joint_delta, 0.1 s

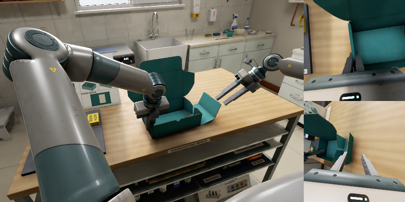R joints 96 64 -90 99 -64 58 -148, 660 -289 83, 29 60 -74, 6 -79 -61, 58. L joints 124 21 -127 111 -89 57 -89, 628 93 36, 34 3 -94, 8 -100 0, 9. Torso joints 569. Base. Camera 17 220 539, 84 -20 -51, -26 -97 -5

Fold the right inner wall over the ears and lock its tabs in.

R502506487509461506508500 L500499500499502501498497 B500500500
